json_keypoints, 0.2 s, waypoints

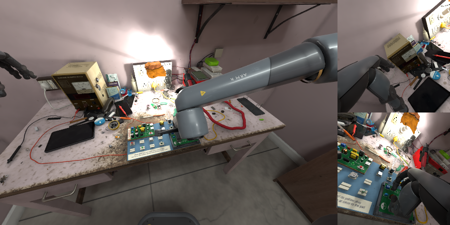R 430 -39 53, 1 2 -100, 100 1 1, 3, tips 17 32 107, 25 60 109, 6 44 70, -13 42 62. L 468 499 284, -1 0 -100, -98 -20 1, 96, tips 17 13 122, 29 -106 123, 6 -107 125, -18 -107 121. Base. Head 0 43. Camera 133 -1 464, 73 0 -68, 0 -100 0
{"right": {"points": [427.9, -41.1, 172.8, 417.9, -39.3, 52.7, 441.2, -39.0, 53.0], "thumb": [16.7, 32.5, 107.2], "index": [25.1, 60.2, 108.8], "middle": [5.6, 44.3, 69.6], "ring": [-13.3, 41.7, 61.6]}, "left": {"points": [468.5, 499.1, 404.1, 411.1, 486.9, 284.4, 524.6, 510.6, 283.8], "thumb": [16.9, 12.7, 121.9], "index": [29.1, -106.0, 123.5], "middle": [5.6, -106.9, 124.6], "ring": [-18.0, -107.0, 121.0]}, "base": [0.0, 0.0, 0.000], "head": [-0.001, 0.751]}

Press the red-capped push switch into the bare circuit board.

{"right": {"points": [426.6, -33.9, 175.3, 416.7, -31.8, 55.2, 440.1, -32.2, 55.5], "thumb": [16.7, 32.3, 107.2], "index": [24.7, 59.9, 108.8], "middle": [5.6, 44.1, 73.5], "ring": [-13.4, 41.1, 65.4]}, "left": {"points": [468.6, 500.0, 403.5, 411.2, 487.7, 283.8, 524.7, 511.5, 283.1]}, "base": [0.1, 0.0, 0.000]}
